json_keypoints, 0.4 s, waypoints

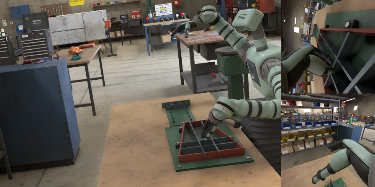R 503 -42 431, 54 51 -67, 75 -66 10, 81, tips 13 -10 103, 18 89 104, 3 90 105. L 460 516 51, 46 -1 -89, -6 100 -4, 12, tips 13 -27 105, 18 -52 105, 4 -51 105. Base. Camera 587 1932 646, 8 -96 -25, -99 -5 -13
{"right": {"points": [438.4, -102.8, 511.6, 465.7, -8.7, 425.9, 540.9, -74.8, 436.4], "thumb": [12.6, -10.3, 103.3], "index": [17.8, 89.0, 104.3], "middle": [3.4, 89.6, 105.3]}, "left": {"points": [404.6, 516.7, 157.6, 459.3, 531.8, 50.6, 461.1, 499.7, 51.8], "thumb": [12.8, -27.0, 104.8], "index": [18.0, -52.2, 105.5], "middle": [3.9, -51.5, 105.1]}, "base": [0.0, 0.0, 0.000]}

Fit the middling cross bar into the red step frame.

{"right": {"points": [438.0, -103.1, 511.6, 465.5, -9.1, 426.0, 540.6, -75.1, 436.6]}, "left": {"points": [413.8, 452.9, 192.3, 468.4, 468.0, 85.3, 470.2, 435.7, 86.6], "thumb": [13.0, -27.1, 104.8], "index": [18.0, -51.5, 105.5], "middle": [3.9, -51.6, 105.1]}, "base": [0.1, 0.1, 0.000]}
